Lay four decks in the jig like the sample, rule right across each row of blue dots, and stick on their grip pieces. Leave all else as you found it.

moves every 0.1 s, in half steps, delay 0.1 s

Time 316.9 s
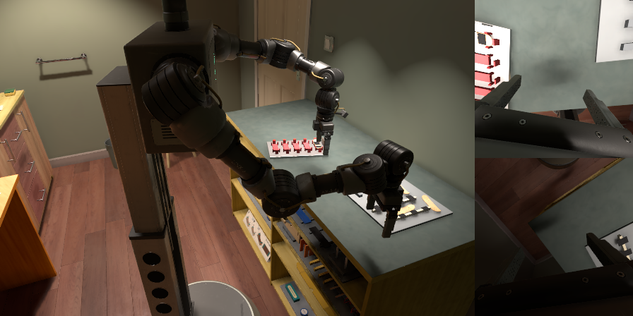C530 R594662429500600500498500600110e521627421 L582667552500600500502500400110e539575587

hold
B500500502
B500500507
B500500515
B500500523
L498500504 B500500531
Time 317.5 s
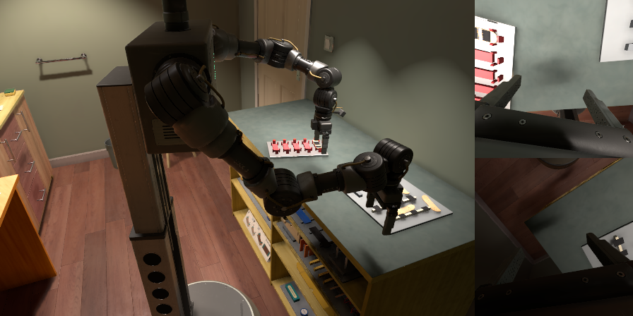C530 R596662433500600500495500600110e522627423 L580666555500600500505500400110e537575589

B500500538
R500498504 B500500544
B500500550
L498500500 B500500556
B500500561
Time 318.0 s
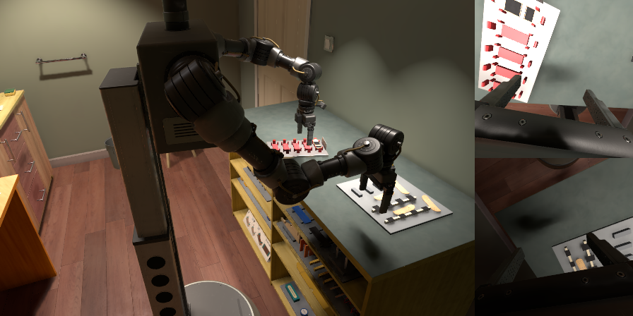C530 R600662457500600500480500598110e528627434 L565666576500600500520500402110e519575601

R498500502 B500500567
B500500572
B500500577
B500500579
L498498500 B500500582
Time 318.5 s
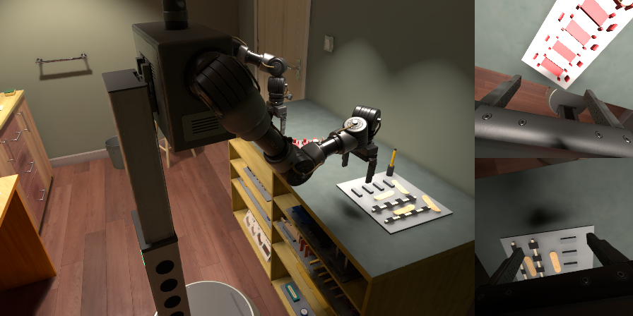C530 R598662498500600500455500590110e535627456 L534667603500600500545500411110e484575615

L498498500 B500500584
B500500586
B500500586
B500500587
B500500586
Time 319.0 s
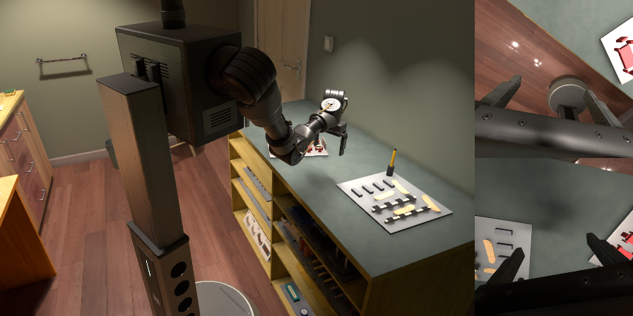C530 R583662543500600500430500572110e535627484 L489667624500600500570500429110e438575620

B500500586
B500500584
B500500580
B500500576
B500500574
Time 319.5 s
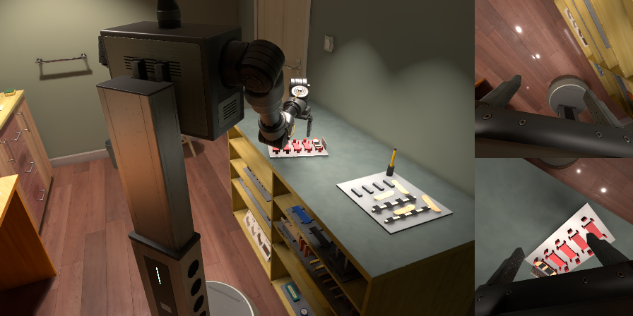C530 R554662581500600500412500547110e527627510 L441667630500600500588500453110e393575611

B500500570
B500500564
B500500558
L502500500 B500500554
B500500547
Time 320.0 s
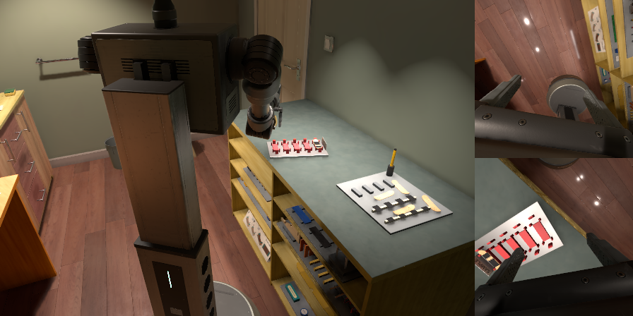C530 R525662604500600500403500525110e515627529 L403667624500600500597500475110e360575593

R502500498 B500500540
L504498500 B500500533
B500500526
R504500500 B500500519
L502500500 B500500511
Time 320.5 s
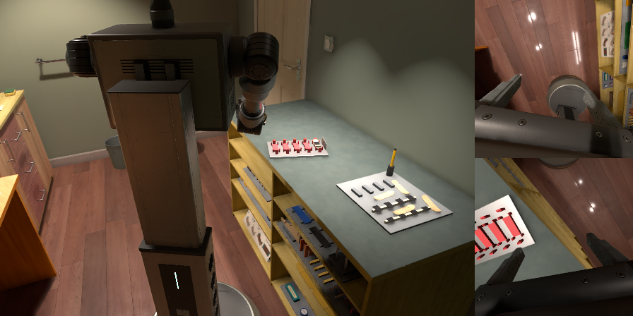C530 R508662613500600500401500512110e506627538 L385666617500600500599500488110e344575580

R504500500
L504500500
hold
hold
L498500500
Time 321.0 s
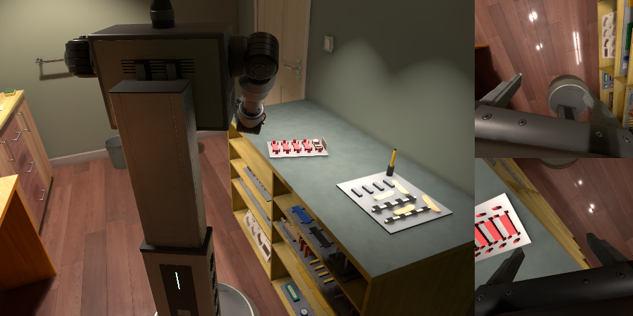C530 R506662613500600500401500511110e505627540 L383666617500600500599500489110e342575578

hold
hold
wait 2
R504498500
R508496504502504502500
R514494507504508502500
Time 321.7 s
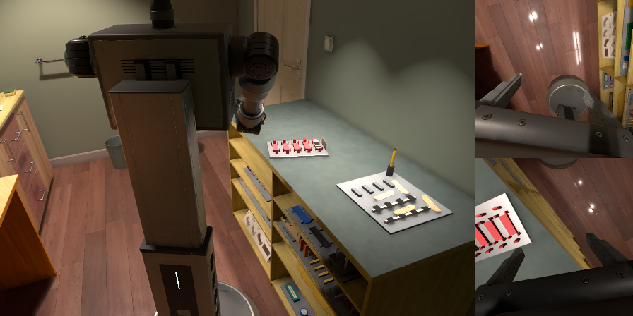C530 R507661613500600500401500511110e505627540 L383667617500600500599500489110e342575579

R523494511506510502500
R533490513506512504500
R541486514508516506500
R549482518510522506500
R557480520512524505500
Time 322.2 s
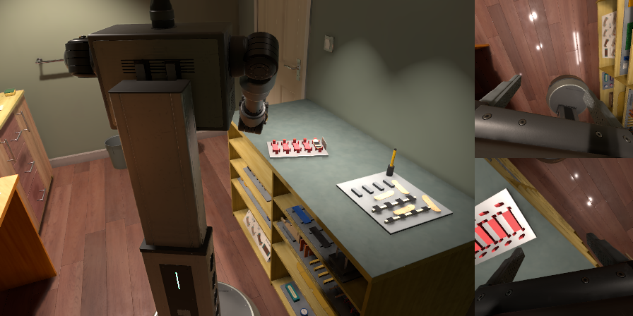C530 R514659617497600506403496522110e509626540 L383667617500600500599500489110e342575579

R567478521514528507500e518494507
R577474521516530509500e518494509
R585470520518534509500e522494507
R595468518520536509500e528494507
R605464513520540509500
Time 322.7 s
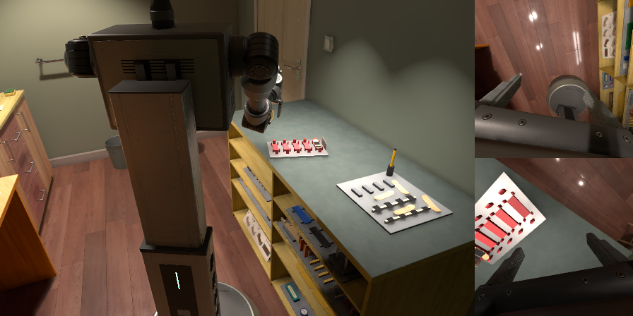C530 R531653621493598519411485543110e513625542 L383667617500600500599500489110e342575579

R617460509522544509500
R626454504524548509500
R636452496527550511500
R644450486529552511500e536490508
R655448473531556511500e538488508
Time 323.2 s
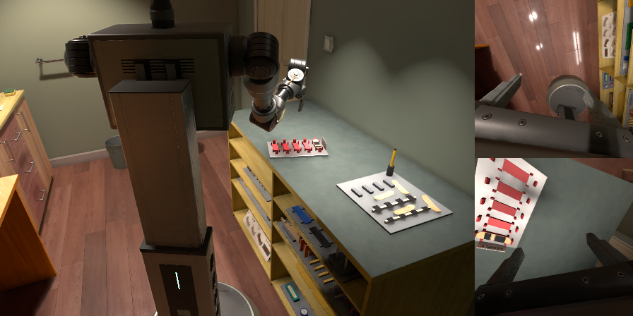C530 R561643623496591541435467569110e522623543 L383667617500600500599500489110e342575579

R660446459532560511500e540488504
R664446443534562510500
R667448425535562512500
R672448404536566510500
R679444382540572508500e550490494
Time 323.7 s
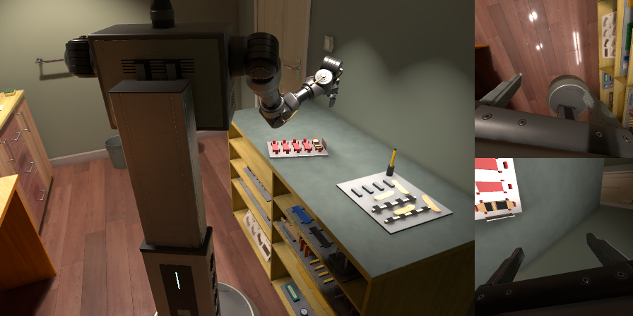C530 R601630611515576563480440578110e532620545 L383667617500600500599500489110e342575579

R695436343544582500500e561496479
R717410292551590484500e574504461
R715368252554590462500e583516436
R677324248551580442500e584522418
R620288276549562430500e578522408
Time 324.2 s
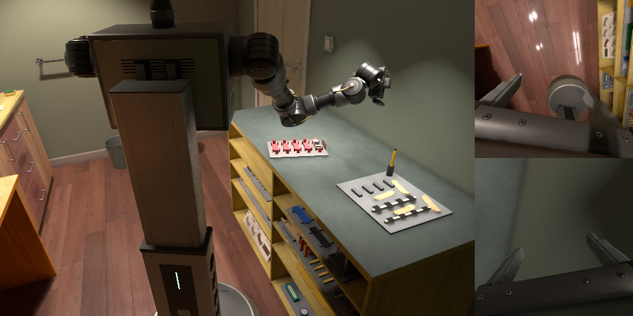C530 R652609567566545561519412544110e548619539 L383667617500600500599500489110e342575579

R564266317549546424500e568518407
R516258361553530424500e556514415
R482272403563516429500e541510432
R469310433580506442500e522506461
R478372449590502462500e500502494
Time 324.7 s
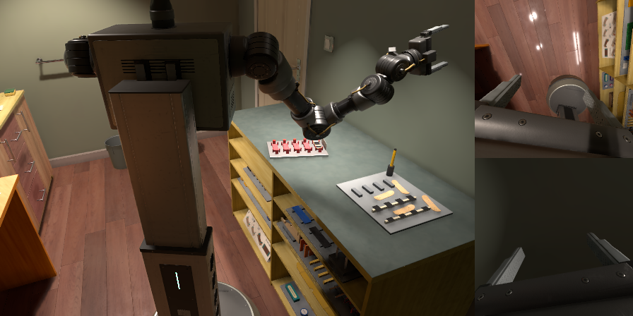C530 R666549522588465532466406491110e566622516 L383667617500600500599500489110e342575579

R498440452595504482500e485496529
R518492445598508498500e479484559
R531524433603514509500e482462585
R537546422603520515500e489434603
R535564428595522522500e495416608
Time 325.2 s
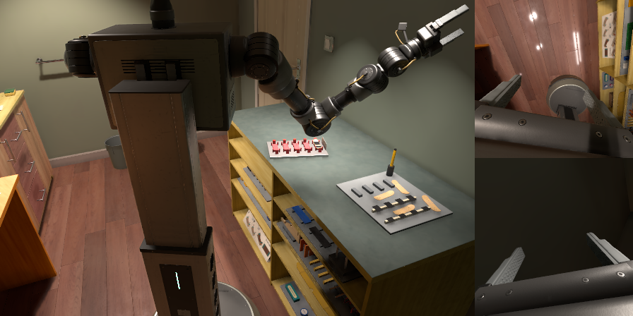C530 R667538508584447490455441433110e564619525 L383667617500600500599500489110e342575579

R530574445589520524500e501402602
R522580463583518526500e502392592
R515584485579516527500e502386582
R506586506575514529500e501380572
R497584526573514529500e501378560
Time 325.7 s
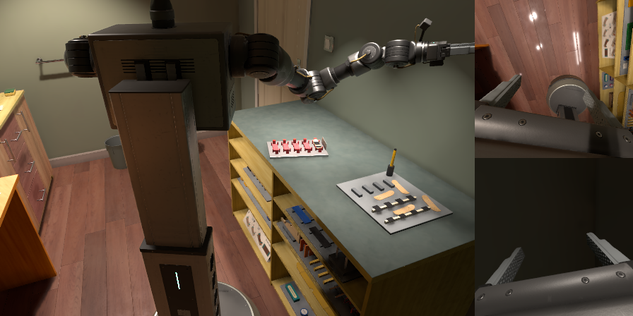C530 R674557494585489448448493415110e564595549 L383666617500600500599500489110e342575579

R490576542569512531500e500372550
R482568553567510531500e502374538
R476554557561510531500
R474540551555512530500
R476528541551512528500
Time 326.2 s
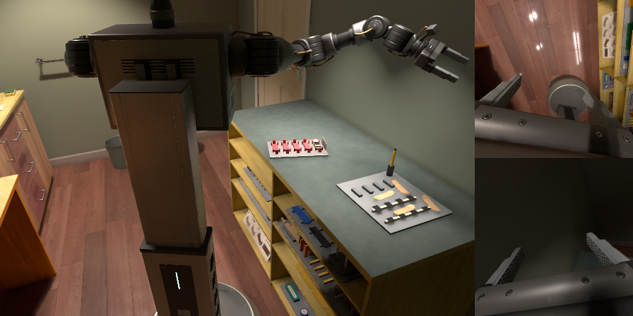C530 R671575504575542449436527428110e564565560 L383667617500600500599500489110e342575579

R479520525545514528500e521384485
R482516509539516526500e525382473
R486514493531518525500e528392463
R487516481527518523500e534406452
R487518477525518523500e538416444
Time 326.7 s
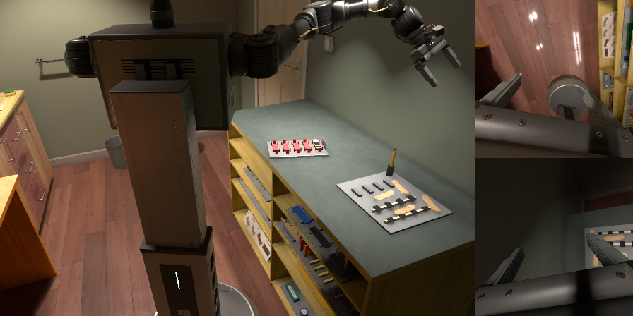C530 R666581510556574462421534449110e569536556 L383667617500600500599500489110e342575579

R487522477523518523500e537424438
R487524479521516523500e537432434
R487524485519514523500e535442434
R486524491519512521500e531450437
R484522497519510519500e527458439
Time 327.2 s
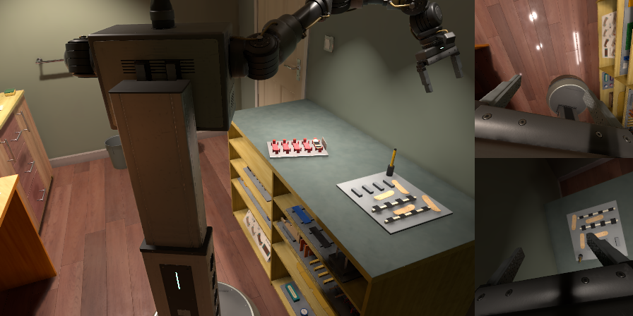C530 R663586505534590472409525468110e578517541 L383666617500600500599500489110e342575579

R482520503517508519500e525466441
R482516507517508519500e524470443
R484516509515506517500e522474445
R484514511515504515500e520480449
R487510513515504515500e516486453
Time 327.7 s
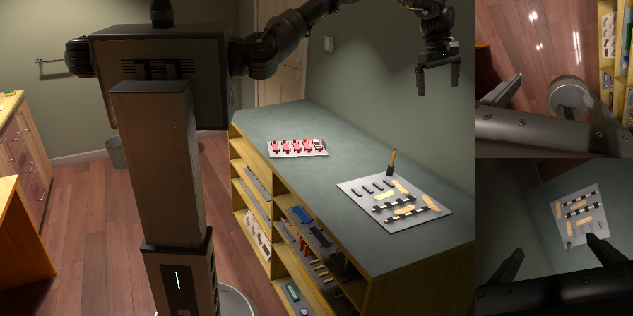C530 R658592506515598486403512479110e585508523 L383667617500600500599500489110e342575579

R487508515513504513500e516488457
R487506515511502512500e512488463
R489506513510500510500
R490502510510500510500
R492502508508500508500
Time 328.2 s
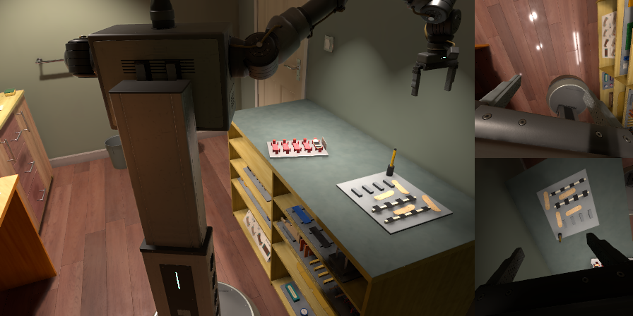C530 R655594509504600496402504481110e588505514 L383666617500600500599500489110e342575579

R494502508506502506500
R494502506504500504500
R496500504
R498500502500500502500
hold
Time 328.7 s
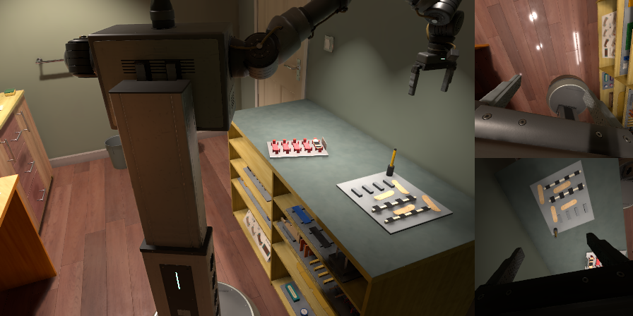C530 R654594511500600500402500482110e589505512 L383667617500600500599500489110e342575579

hold
hold
L500502500
R498508500e498502496 L500508500e500508500
R498518500e498514496 L500518500e500518500
R500528500e500528498 L500528500e500530500
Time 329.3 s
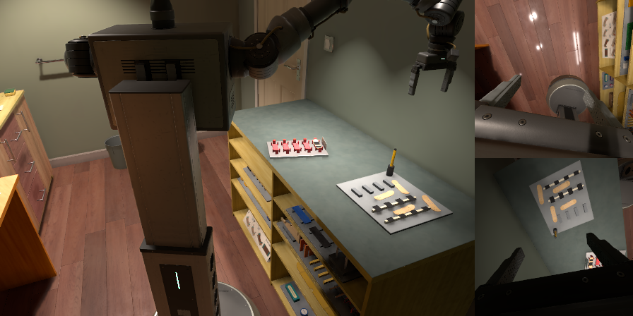C530 R654595511500600500402500482110e589506511 L383667617500600500599500489110e343575579

R500536500e500538500 L500538500e500538500
R500546500e500546500 L500548500e500546500
R500556500e502552502 L500554500e502552500
R500556500e502550502 L500554500e502552500
R500550500e502546502 L500550500e500548500
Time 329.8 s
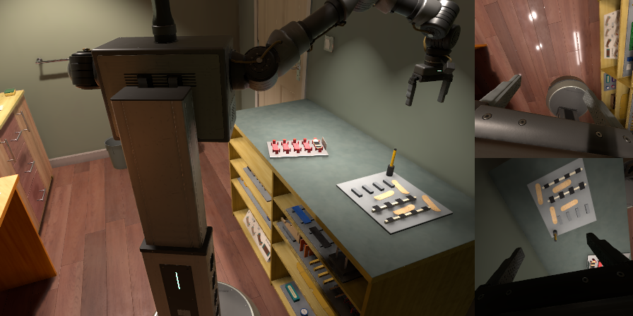C530 R654605511500600500402500482110e589515511 L383678617500600500599500489110e343586579

R500544500e500544500 L498544500e500544500
R500542500e500544500 L498542500e500542500
R500540500e500542500 L500542500e498542500
R500542500e500542500 L500542500e500542500
R500542500e500542500 L500542500e500542500
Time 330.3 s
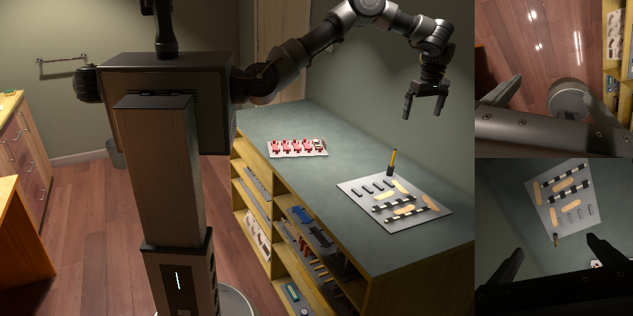C530 R654618511500600500402500482110e590529511 L383691617500600500599500489110e343599578

R498540500e500542500 L500540498e500542500
R500542498e500542500 L500542500e500544500
R500542498e500542500 L500542500e500542500
R500542500e500542500 L500542500e500540500
R500538500e498540500 L500540500e498540500
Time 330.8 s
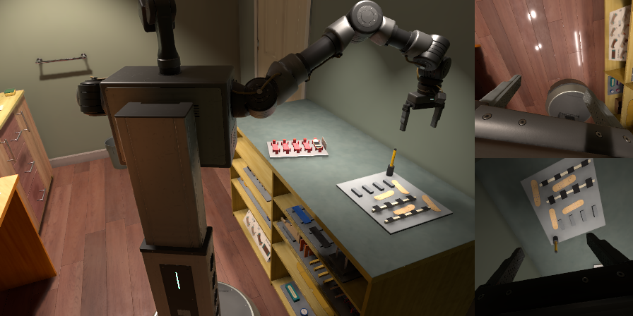C530 R654628511500600500402500482110e590538511 L383701617500600500599500489110e343608578

R500542500e498542500 L500542500e500544500
R498544500e500544500 L498544500e500544500
R498544500e500544500 L500544500e500544500
R500542500e500544500 L500542500e500544500
R500542500e500544500 L500542500e500544500
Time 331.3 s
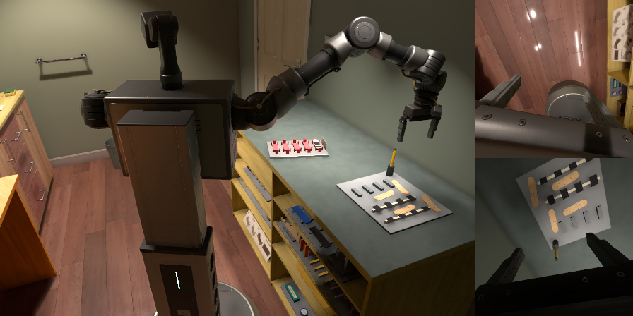C530 R654639511500600500402500482110e590549511 L383712617500600500599500489110e343619578

R500544500e500544500 L500544498e500544500
R500542500e500542500 L500542500e498542500
R500542500e500542500 L500542500e500542500
R500542498e500542500 L498542500e500542500
R500538498e498540500 L500538500e498540500
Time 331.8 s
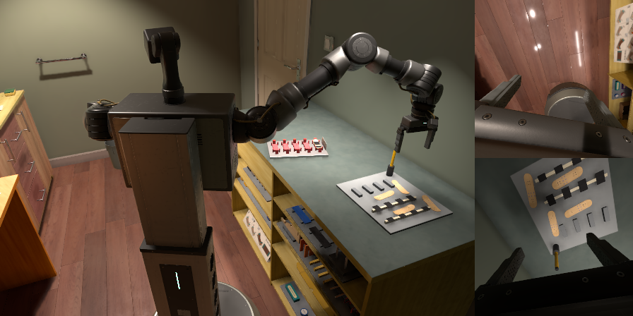C530 R654650511500600500402500482110e590560511 L383722617500600500599500489110e343630578

R500528500e496536498 L500528500e496534500
R500518500e496524498 L500520500e496524502
Re498512498 Le498512500
hold
hold
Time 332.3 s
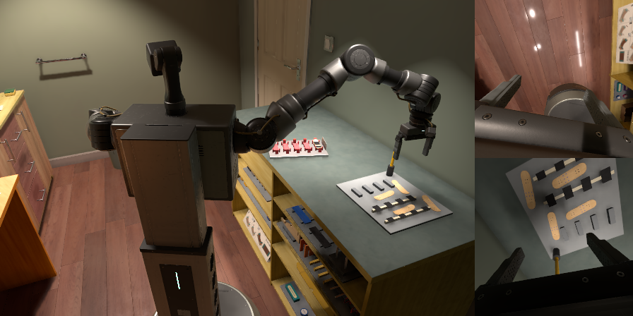C530 R654656511500600500402500482110e589567511 L383729617500600500599500489110e342637579

hold
hold
R498518500500500500460
R498538500500500500460
R500568500500500500460
R500590502502500500460
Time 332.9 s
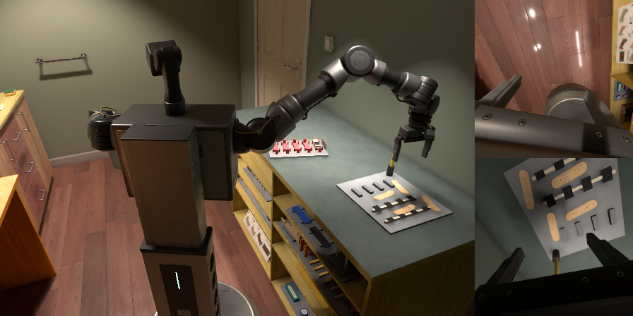C530 R654660511500600500402500482107e590569512 L383729617500600500599500489110e342637579

R500602502502500500460
R500598500500500500460
R500574498
R498546500
R498522500
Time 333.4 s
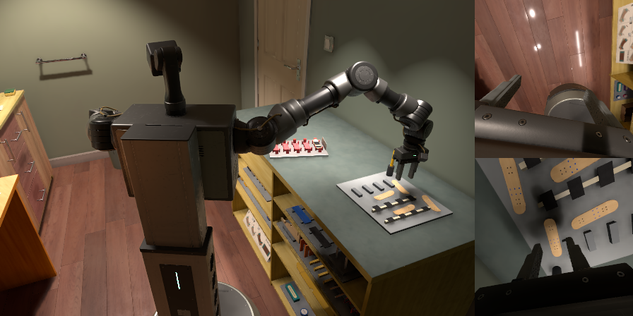C530 R654683511500600500402500482038e596584515 L383729617500600500599500489110e342637579

hold
hold
hold
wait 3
R502516502
R504534504
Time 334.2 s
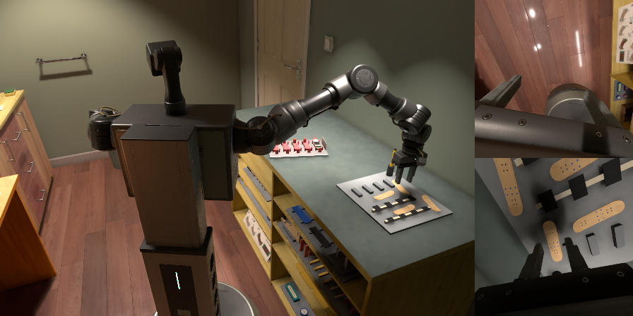C530 R654685511500600500402500482038e596584515 L383729617500600500599500489110e342637579

R504542504
R504536502
R502526500
R500516498
R498510500
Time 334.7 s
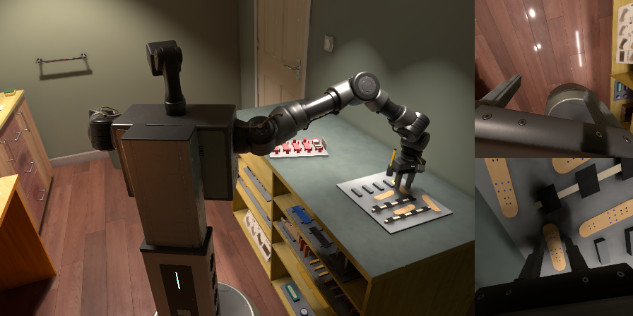C530 R655693512500600500402500482038e598590515 L383729617500600500599500489110e342637579

hold
R500502500
hold
R500502500500500500485
hold
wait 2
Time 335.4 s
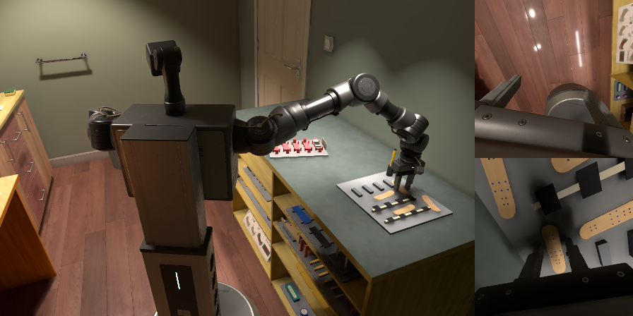C530 R655695512500600500402500482033e598591515 L383729617500600500599500489110e342638579

hold
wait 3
R498482502500498500500
R496462504500494500500
R491444512500484500500
R481438519500474500500
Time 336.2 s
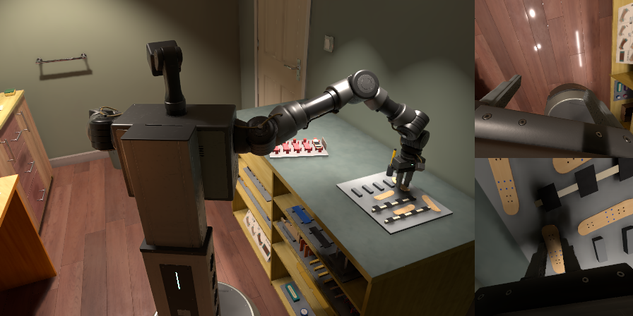C530 R654689513500600500403500477025e596587516 L383729617500600500599500489110e342638579

R473444531500468500500
R466454542500464500500
R456468554500456500500
R447476562500448500500
R439486571500440502500
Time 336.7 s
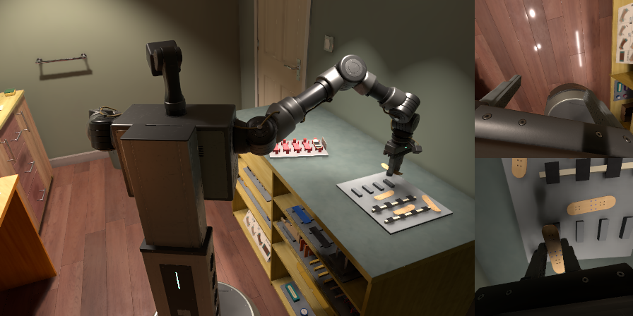C530 R646678523501600500414501449025e589579525 L383729617500600500599500489110e342637579

R435492577500434500500
R434496581500428500500
R432496583500426500500
R433498579500424502500
R435498579500422500500
